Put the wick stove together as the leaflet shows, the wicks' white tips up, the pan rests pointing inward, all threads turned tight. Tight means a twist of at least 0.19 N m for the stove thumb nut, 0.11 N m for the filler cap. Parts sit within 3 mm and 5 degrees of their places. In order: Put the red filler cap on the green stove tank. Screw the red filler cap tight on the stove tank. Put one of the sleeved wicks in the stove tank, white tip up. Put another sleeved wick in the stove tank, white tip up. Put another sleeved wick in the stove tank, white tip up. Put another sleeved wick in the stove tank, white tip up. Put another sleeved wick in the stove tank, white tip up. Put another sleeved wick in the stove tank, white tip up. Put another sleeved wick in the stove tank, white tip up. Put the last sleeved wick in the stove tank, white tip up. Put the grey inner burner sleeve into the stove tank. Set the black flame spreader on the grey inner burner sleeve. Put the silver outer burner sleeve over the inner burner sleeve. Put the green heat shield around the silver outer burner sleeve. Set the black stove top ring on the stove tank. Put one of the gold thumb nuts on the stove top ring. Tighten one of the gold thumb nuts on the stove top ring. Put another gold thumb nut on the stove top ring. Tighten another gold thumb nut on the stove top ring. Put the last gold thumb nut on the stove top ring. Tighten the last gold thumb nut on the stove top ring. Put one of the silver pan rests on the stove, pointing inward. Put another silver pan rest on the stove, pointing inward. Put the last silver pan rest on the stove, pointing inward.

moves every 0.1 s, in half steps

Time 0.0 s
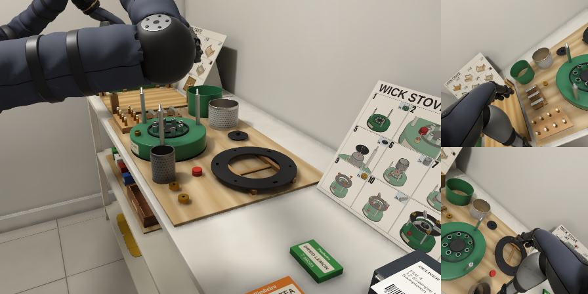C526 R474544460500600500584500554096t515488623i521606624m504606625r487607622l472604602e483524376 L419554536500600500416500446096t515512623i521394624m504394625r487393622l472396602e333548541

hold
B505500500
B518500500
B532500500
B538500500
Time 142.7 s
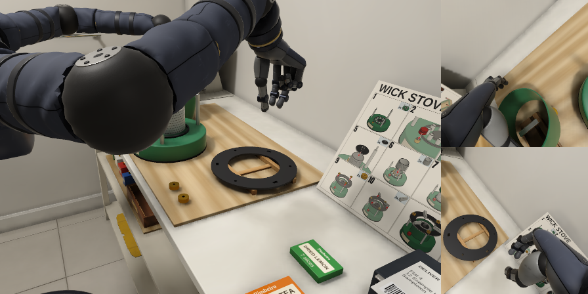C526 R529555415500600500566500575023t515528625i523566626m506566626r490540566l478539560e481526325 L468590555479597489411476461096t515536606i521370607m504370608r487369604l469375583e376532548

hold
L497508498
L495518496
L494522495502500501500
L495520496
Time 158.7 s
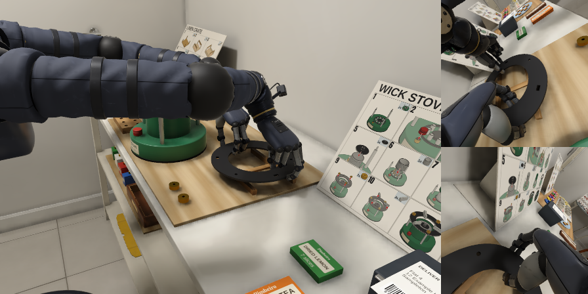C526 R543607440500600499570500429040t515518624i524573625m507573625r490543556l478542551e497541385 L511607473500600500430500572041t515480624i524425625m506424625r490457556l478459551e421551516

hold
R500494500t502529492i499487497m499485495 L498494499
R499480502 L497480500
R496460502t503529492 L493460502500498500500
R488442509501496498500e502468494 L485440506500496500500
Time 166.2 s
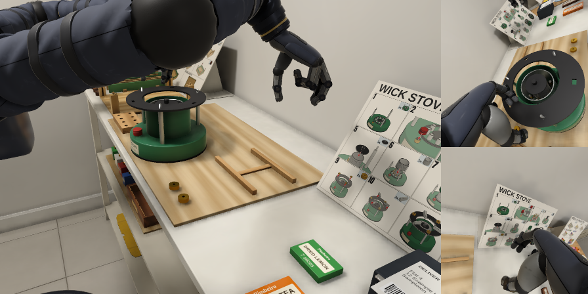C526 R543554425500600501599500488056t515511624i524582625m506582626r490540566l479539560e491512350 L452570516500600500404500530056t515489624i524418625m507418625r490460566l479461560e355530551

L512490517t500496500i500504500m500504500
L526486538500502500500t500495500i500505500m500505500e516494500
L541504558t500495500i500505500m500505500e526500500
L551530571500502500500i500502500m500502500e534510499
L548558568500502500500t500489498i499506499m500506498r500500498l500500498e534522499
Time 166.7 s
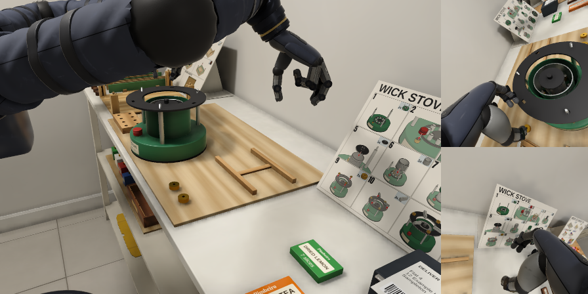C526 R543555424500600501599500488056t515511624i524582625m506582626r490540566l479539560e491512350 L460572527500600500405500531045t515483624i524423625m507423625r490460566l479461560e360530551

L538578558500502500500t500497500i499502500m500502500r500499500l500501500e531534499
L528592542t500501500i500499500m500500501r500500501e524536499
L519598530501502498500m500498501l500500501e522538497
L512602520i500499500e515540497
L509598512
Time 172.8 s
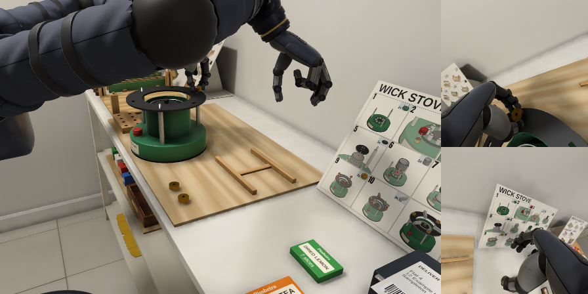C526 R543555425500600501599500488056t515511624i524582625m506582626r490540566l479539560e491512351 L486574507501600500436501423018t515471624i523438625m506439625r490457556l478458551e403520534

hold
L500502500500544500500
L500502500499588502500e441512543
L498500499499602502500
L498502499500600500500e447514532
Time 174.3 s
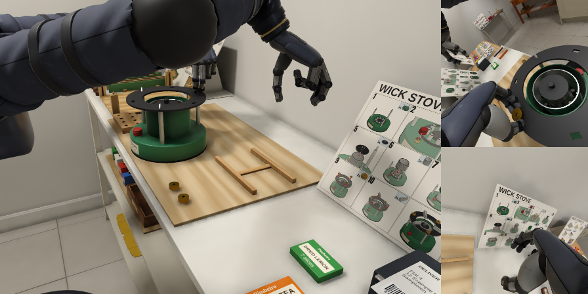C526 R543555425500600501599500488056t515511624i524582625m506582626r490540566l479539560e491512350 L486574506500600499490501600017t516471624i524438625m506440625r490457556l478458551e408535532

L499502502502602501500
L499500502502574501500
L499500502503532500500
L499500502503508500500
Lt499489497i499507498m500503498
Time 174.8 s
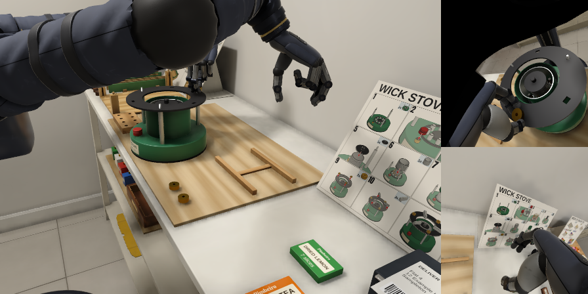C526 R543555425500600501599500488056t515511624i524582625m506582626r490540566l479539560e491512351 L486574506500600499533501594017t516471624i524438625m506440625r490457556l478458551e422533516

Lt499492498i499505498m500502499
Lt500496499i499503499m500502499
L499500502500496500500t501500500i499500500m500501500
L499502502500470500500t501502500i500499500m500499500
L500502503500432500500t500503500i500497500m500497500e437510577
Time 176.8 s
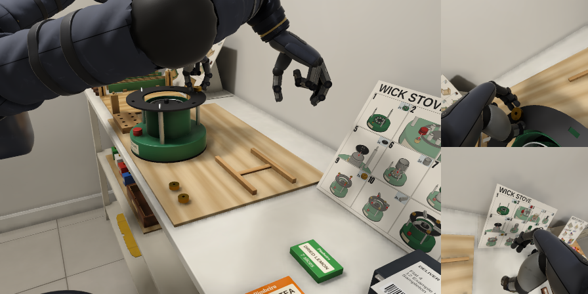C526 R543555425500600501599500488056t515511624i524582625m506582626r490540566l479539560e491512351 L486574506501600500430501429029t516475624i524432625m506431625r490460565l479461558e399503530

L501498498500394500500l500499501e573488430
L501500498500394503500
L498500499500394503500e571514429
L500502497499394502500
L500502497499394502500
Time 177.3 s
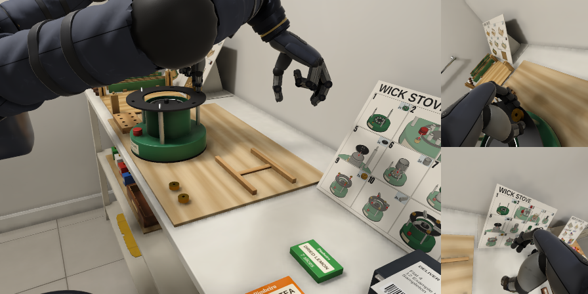C526 R543555425500600501599500488056t515511624i524582625m506582626r490540566l479539560e491512351 L486573506501600501522500402029t516475624i524432625m506431625r490460566l478461559e418505513

L498500496499416502500e544532451
L497500498499458502500
L498500499
hold
hold
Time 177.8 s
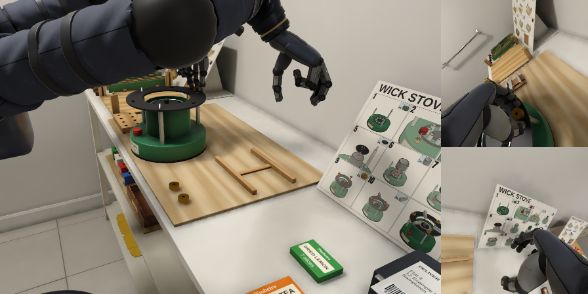C526 R543554425500600501599500488056t515511624i524582625m506582626r490540566l479539560e491512351 L486573506500600500549500413029t516475624i524432625m506431625r490460566l478461559e424509506

Lt499496500i500505500m500505500
L500500500500502500500
L499500502500504500500t500496500i500505500m500505500
L499500502500504500500t500496500i500500499m500505500
L500500500500504500500t500501500i500501500m500501500
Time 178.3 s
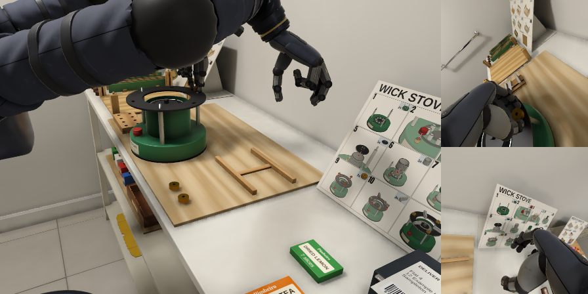C526 R543555425500600501599500488056t515511624i524582625m506582626r490540566l479539560e491512351 L486574506500600500547500411020t515471624i524435625m506437626r490460566l478461559e423509506

L501500498500510500500t500495499i500504500m500502499
L500500500500544500500t501491498i499507499m500504498r500500497l501500497
L500500500500582500500t501492498i499505498
L500498500500598500500t501492498i499505498m500505498r500500497e445464554
L498498499500602500500t501490497r500500497l501499498
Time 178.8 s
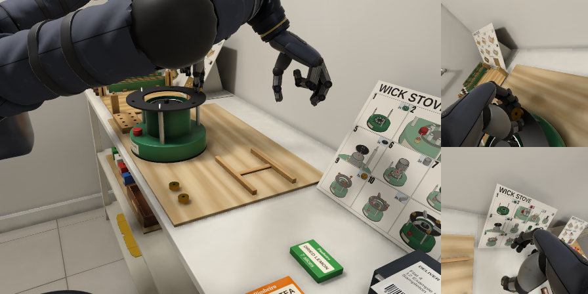C526 R543555425500600501599500488056t515511624i524582625m506582626r490540566l479539560e491512351 L486574506500600501486500401018t516470624i524437625m506437625r490460562l479461556e415504515

L500498500500602500500t500489497i499506499m500506498l501499498e434484565
L500498500498600499500t500488496i499507498m500507497r500500497l500500498
L498498499498600499500r500499497l500500498e430508567
L498500499498600499500l500500498
L498498499500596500500r500499498l500499498e438524553
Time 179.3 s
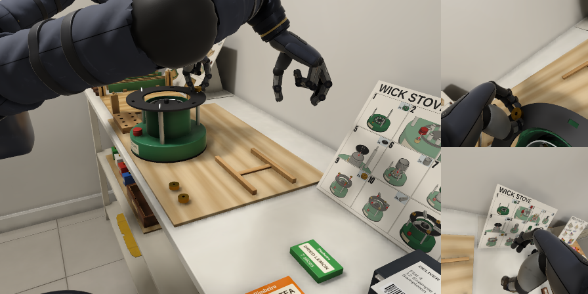C526 R543555425500600501599500488056t515511624i524582625m506582626r490540566l479539560e491512351 L486574506500600500411500454017t515469624i524437625m506437625r490459558l479460553e397504532

L500498497500590500500
L500498497498584499500r500499498l500499499
L498498499498578499500
L498498499498574499500
L498498499500574500500t501491498i499505499m500506498r499499499l500499499
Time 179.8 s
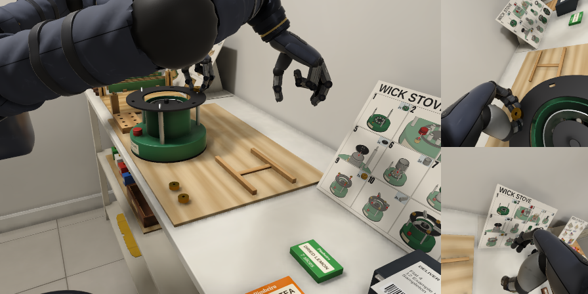C526 R543555425500600501599500488056t515511624i524582625m506582626r490540566l479539560e491512351 L486574506500600500404500528017t515469624i524437625m506437625r490458556l478459551e388515541

L498498499500574500500t501490497i499506498
L498500499500578500500t501492498i499505499m500505498
L498500499500586500500r500499500
L498500499500594500500t501490497i498506498m500506497
L498500499500600500500t501488497m500507497e581524452
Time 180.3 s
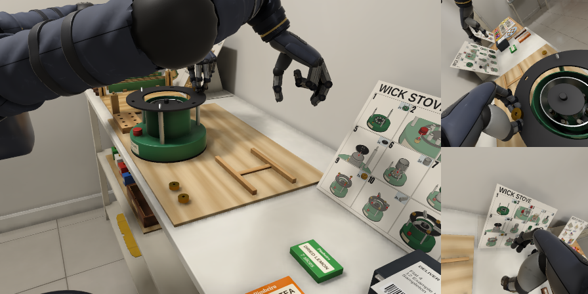C526 R543555425500600501599500488056t515511624i524582625m506582626r490540566l479539560e491512351 L486574506500600499454501589018t515470624i524437625m506437625r490457556l478458551e398530539

L500500500502602501500
L500498500503602500500m500506498
L498498499500594500500
L498498499500556500500
hold
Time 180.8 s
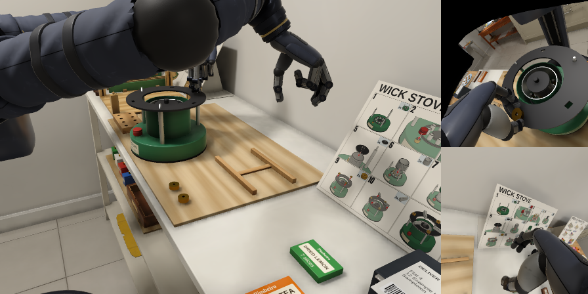C526 R544555425500600501599500488056t515511624i524582625m506582626r490540566l479539560e491512351 L486574506500600498525502597018t516470624i523437625m506438625r490457556l478458551e419532520

L497498500
hold
Lt500491497i500504499m500504498
Lt500497500i500501500m500501500
L497498500502488501500t500501500i500499500m500499500e489492514
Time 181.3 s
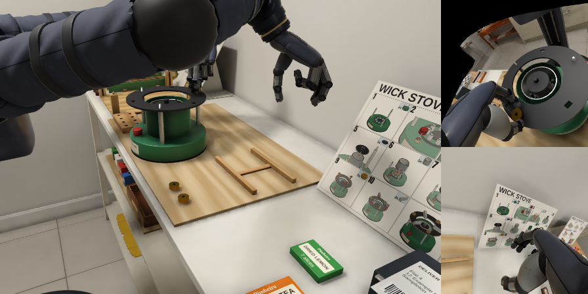C526 R544555425500600501599500488056t515511624i524582625m506582626r490540566l479539560e491512351 L486574506500600499524501597019t515472624i524437625m506437625r490457556l478458551e420532520

L497500500502450501500t500502500i499497500m500498500
L499500502503416500500t501503500i500496500m500496500
L496500502501400498500m500496500e405494586
L496498502500396497500t501502500i500498500
L497498500498398499500t500501500m500498500r500501502l500501501e418472553
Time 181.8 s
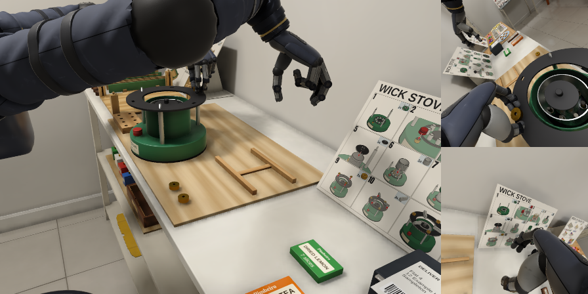C526 R543555425500600501599500488056t515511624i524582625m506582626r490540566l479539560e491512351 L486574506499600500446499584027t516475624i523433625m506433625r490457556l478458551e400530538

L500498497498402499500i500499500m500498500r500500504l501503503
L500500497500412497500i500499500r500502505e448440518
L498500499500420497500t499500500r500501504l501501505
L500498500500424497500l500500504
L500498497498426499500r500500502l500501503e498434480
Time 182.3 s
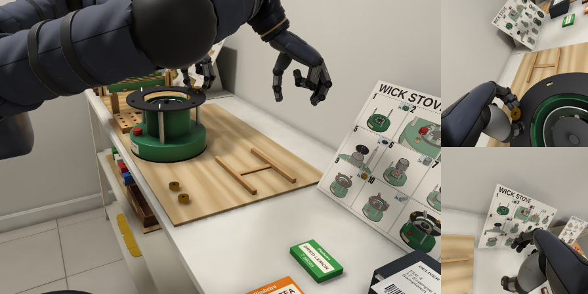C526 R543555425500600501599500488056t515511624i524582625m506582626r490540566l479539560e491512351 L486574506500600500402500520029t515476624i523432625m506431625r490458562l478461557e389515541

L500500497498428499500r500500502l500500502
L501500498500424500500r500500502e520476480
L501500498500414500500r500500502l501500502e534494479
L502500501500406500500
L503498500500402500500r500501501
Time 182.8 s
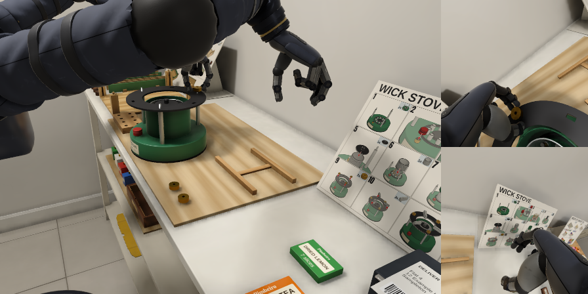C526 R543555425500600501599500488056t515511624i524582625m506582626r490540566l479539560e491512351 L486574506501600500417500445029t515476624i523432625m506431625r490459565l479461559e395506534

L501498498500398500500r500501501e569478438
L501498498502396501500
L501500498500396503500
L500502500499396502500e569512432
L500502500499398502500
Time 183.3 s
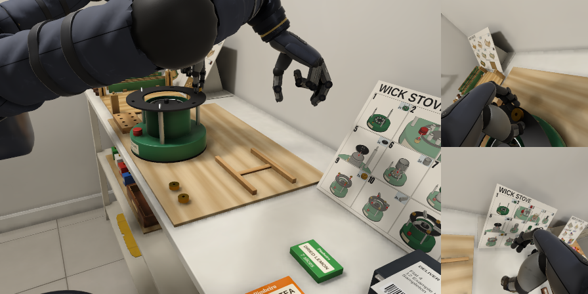C526 R543555425500600501599500488056t515511624i524582625m506582626r490540566l479539560e491512351 L486573506501600501499501400029t515476624i523432625m506431625r490460566l479461560e414505517

L498500499500398503500e559524432
L497502498500414503500
L500500497499454502500
hold
hold
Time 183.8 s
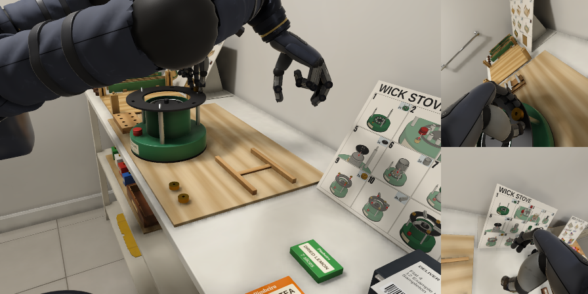C526 R543555425500600501599500488056t515511624i524582625m506582626r490540566l479539560e491512351 L486574506500600500547500412029t515476624i523432625m506431625r490460566l479461560e423510507

L498500499500500500500
hold
hold
L500500500500502500500t500495500i500505500m500505500
L499500502500504500500
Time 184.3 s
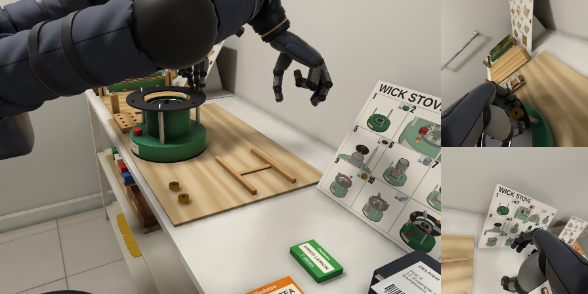C526 R543555425500600501599500488056t515511624i524582625m506582626r490540566l479539560e491512351 L486574506500600500546501411024t515473624i524434625m506434625r490460566l479461560e423510507

Lt500495500i500505500m500505500
L500500500500502500500t500495500i500499500m500505500
L500500500500504500500t500497499i500501499m500501499
L500500500500510500500t501492498i499505499m500503498r500500499l500499499
L500500500500544500500t501490497i499506499m500505498r500500497l501500497e478478521
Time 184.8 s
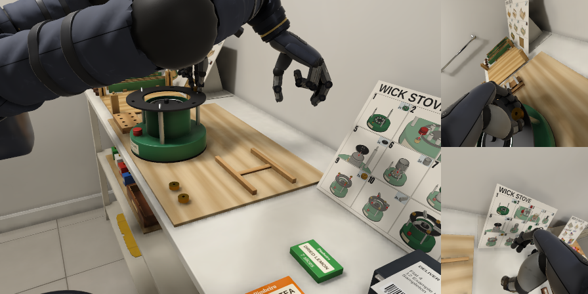C526 R543555424500600501599500488056t515511624i524582625m506582626r490540566l479539560e491512351 L486574506500600501538501408019t515470624i523436625m506436625r490460565l479461559e423509508

L500500500500582500500m500505498l501500497
L497498500500598500500m500506498r500500497l501500497e444464555
L497498500498600499500t500490497i500505499m500506498r500500497l500500497
L499500502498600499500t499489497m500507498
L500500500500600500500t499487496i499507498m500507497r500500497l500500498e431496565
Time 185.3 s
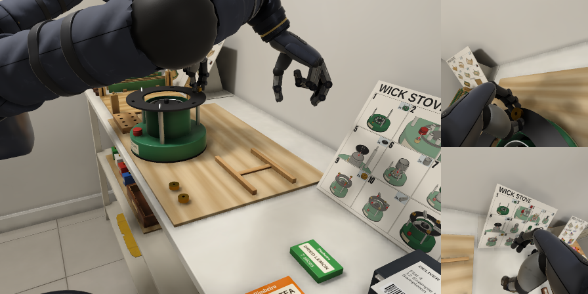C526 R543555425500600501599500488056t515511624i524582625m506582626r490540566l479539560e491512351 L486574506500600500449500414018t516469624i524437626m506436625r490460560l479461554e408503523

L500498500500600500500l500499498
L500498500498598499500r500499497
L500500500498594499500l500499498e441526553
L500500500498590499500
L500498500500584500500r500499499l500499499
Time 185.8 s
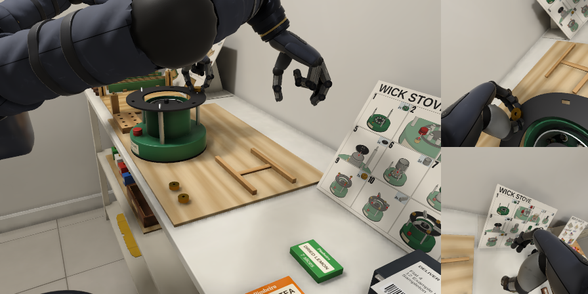C526 R543554425500600501599500488056t515511624i524582625m506582626r490540566l479539560e491512351 L486574506500600500401500486017t516469624i523437625m507436625r490459557l478460551e392508537

L500498500501578498500
L500498500500574497500
L500498500498576499500r499499499l500499500
L500500500500578500500
L500500500500582500500
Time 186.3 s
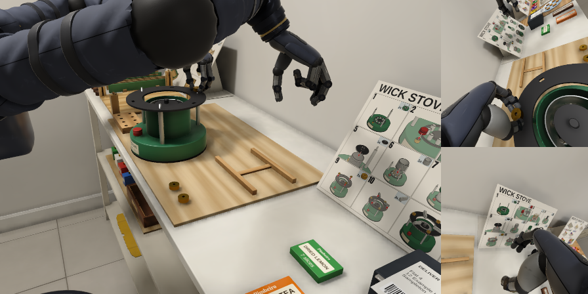C526 R543555425500600501599500488056t515511624i524582625m506582626r490540566l479539560e491512351 L486574506500600499417500555018t515470624i523438625m507436625r490458556l478458551e390522542

L500500500500588500500
L500500500500594500500
L500500500502600501500e578524449
L501500498503602500500
L501500498502602501500
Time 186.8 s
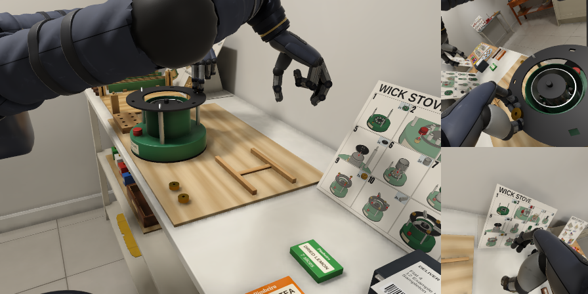C526 R543555425500600501599500488056t515511624i524582625m506582626r490540566l479539560e491512351 L486574506500600499493501600018t516469624i524437625m507436625r490458556l478458551e408532532

L500498497502586501500
L500498497502546501500
L500498497502514501500
Lt498486496i499505498m499506498
hold
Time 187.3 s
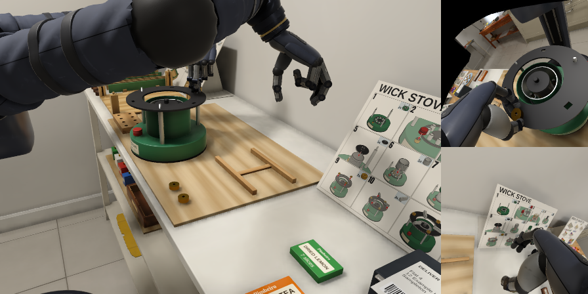C526 R543555425500600501599500488056t515511624i524582625m506582626r490540566l479539560e491512351 L486574506500600498523502597018t516470624i523438625m506437625r490458556l478458551e419532521

Lt499492498i500503499m500504499
Lt500499500i500501500m501501500
L498500499502482501500t501501500i500499500m501499500e478492521
L498500499503444500500t500502500i500497500m500497500
L499500502501412498500t500502499i500496500m500496499
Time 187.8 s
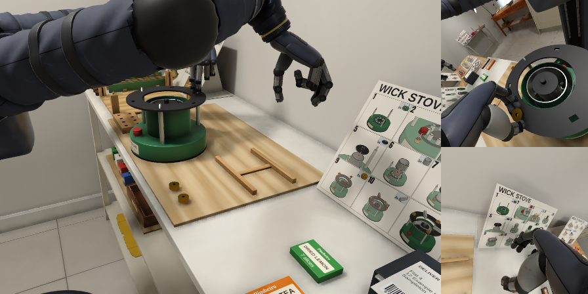C526 R544555424500600501599500488056t515511624i524582625m506582626r490540566l479539560e491512350 L486574506500600500495500600023t516473625i524435625m507435625r490458556l478458551e414531527

L496500502498400499500t500502499i500496500e407494580
L496498502498398499500i500498500m500498500
L498498499500400500500t500501500i500498500r500501502l500501502
L500498497498406499500r500501504e439452529
L500500497500416497500m500499500r501503505l501502505
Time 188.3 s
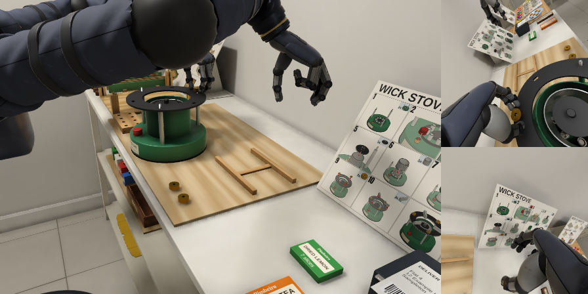C526 R543555425500600501599500488056t515511624i524582625m506582626r490540566l479539560e491512351 L486574506500600500417500556028t516475624i524432625m507432625r490459559l478459553e392525542

L500498500500422497500t499500500r500501506l501501504e472436501
L500498500498426499500l500500503
L500498500500428500500r500499503l500500502
L500500497500428500500r500500502l500500502
L500500497500420500500r500500502e523478480
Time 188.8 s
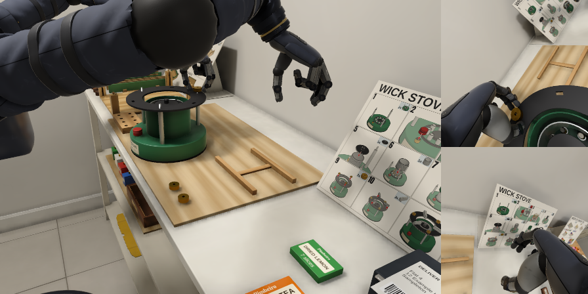C526 R543555425500600501599500488056t515511624i524582625m506582626r490540566l479539560e491512351 L486574506500600500401500490029t515475624i524431625m507431625r490460565l478460558e389509539

L500500500500410500500
L502500501500402500500l501501501
L503500500500400500500
L501500498500398500500e569482438
L501500498500398503500
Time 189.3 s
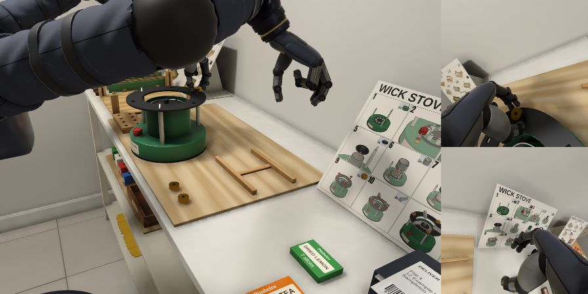C526 R543555425500600501599500488056t515511624i524582625m506582626r490540566l479539560e491512351 L486574506501600500448501415029t515475624i524431625m507431625r490460566l479461559e404505528

L500498500500398503500
L500500500499398502500e567514433
L498502499499398502500e563514430
L500502497500398503500
L500500497500426503500
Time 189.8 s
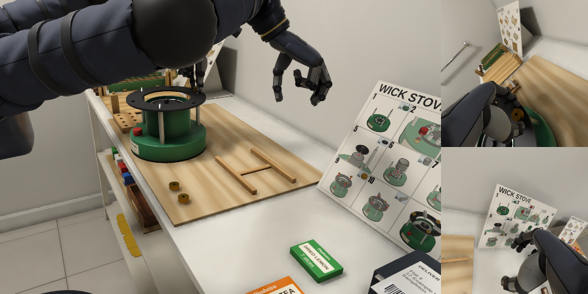C526 R543555424500600501599500488056t515511624i524582625m506582626r490540566l479539560e491512351 L486574506500600501538501408029t515475624i524431625m507431625r490460566l479461559e421508510

L498500499500468500500
L497500500e503496492
L497500500
hold
Lt500501500
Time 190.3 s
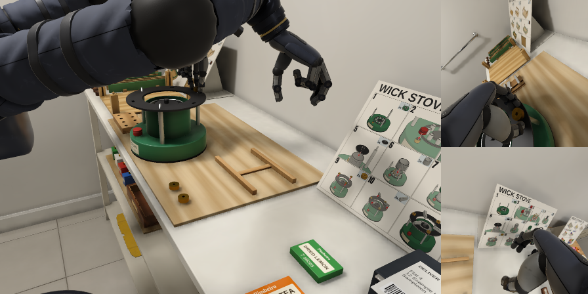C526 R543555425500600501599500488056t515511624i524582625m506582626r490540566l479539560e491512351 L486574506500600501545501411029t515475624i524431625m507431625r490460566l479461559e423509507

Lt500497500i500504500m500504500
L499500502499502502500t500492500
Lt500497500i500504500m500504500
L500500500500504500500i500504500m500504500
L500500500t500502500i500504500m500504500
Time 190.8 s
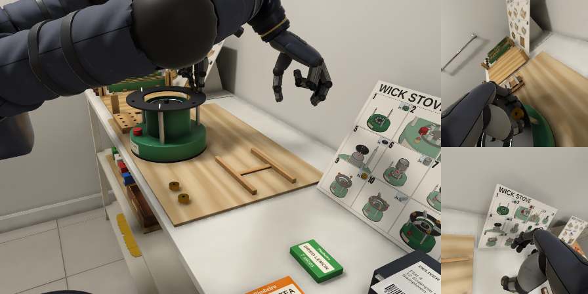C526 R543555425500600501599500488056t515511624i524582625m506582626r490540566l479539560e491512351 L486574506500600501543501410021t515472624i524436625m507436625r490460566l479461559e423509507

L500500500500504500500t500496500i500501500m499500500
L500500500500528500500t501490498i499502499m499502499r500500498l500500498
L500500497500568500500t501485496i499504498m499504498r500500497
L497500500500592500500i499506498m500505498r500500497l501500497e448466553
L499500502498598499500t500487497i499508498m500507498r500500497
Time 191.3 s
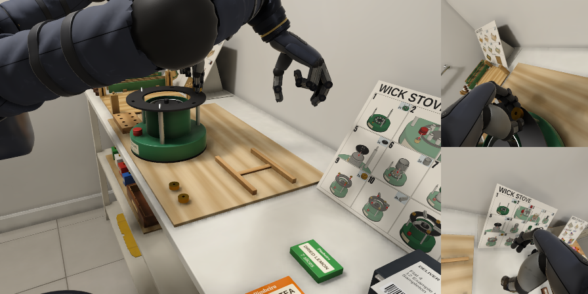C526 R543555424500600501599500488056t515511624i524582625m506582626r490540566l479539560e491512351 L486574506500600501491501400018t516469624i524436625m506437625r490460563l479461557e416505515

L499498502498598499500r500500497l501499498
L500498500500600500500m500506498r500500497l500500498e431492565
L500500500500600500500t500487496r500500497l500500498
L498500499500598500500e431516562
L498500499498596499500t500489497i499506498m500505498r500499497l500499498
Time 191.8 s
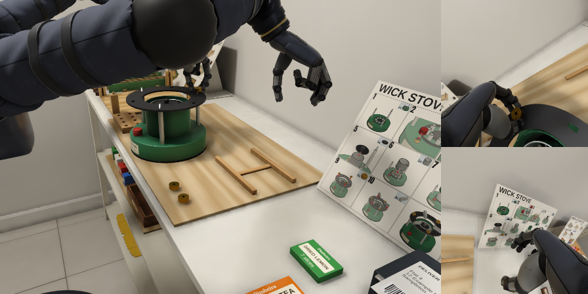C526 R543555425500600501599500488056t515511624i524582625m506582626r490540566l479539560e491512351 L486574506500600500414500449018t515470624i524436625m506437625r490460559l479460554e398505532

L500500500498590499500t499491497i499506498m500504498l500499498e446528546
L500500500498584499500
L500500500500580500500t500490497m500505498r500499499l500499499
L500500500500576500500t500488497
L500500500500574500500t501487496i499507498m500506497r500499499l500499499
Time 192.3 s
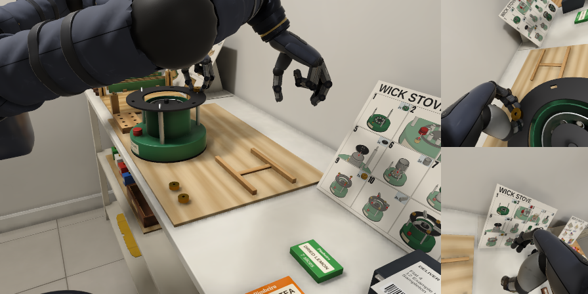C526 R543555425500600501599500488056t515511624i524582625m506582626r490540566l479539560e491512351 L486574506500600500403500523018t515470624i523437625m506437625r490458557l478459551e389515541

L500500500501576498500t501489497i499506498m500505498r499499499
L500500500501578498500i499505499r499499499
L500500500500584500500t500488497i499506499
L500500500500592500500t500487496i499507498m500506498
L500500500500598500500r500499500
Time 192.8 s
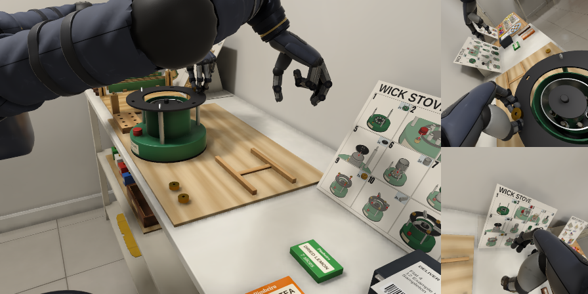C526 R543555425500600501599500488056t515511624i524582625m506582626r490540566l479539560e491512351 L486574506500600500448500586018t515470624i523436625m506437625r490457556l478458551e397529540

L500500500500600500500e583516443
L500500500500600500500
L500500497502596501500
L500500497502562501500
L498498499502524501500
